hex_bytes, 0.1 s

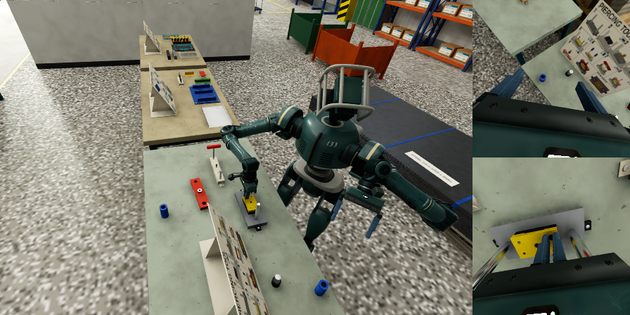R 109 952 826, 0 100 0, -31 0 95, 8. L 422 681 480, -37 75 -56, -84 0 55, 104. Base. Camera 1024, 4 65 76, 100 -6 0

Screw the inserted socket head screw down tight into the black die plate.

8008008007FD803A84FFF8008008008008008000EE800800800
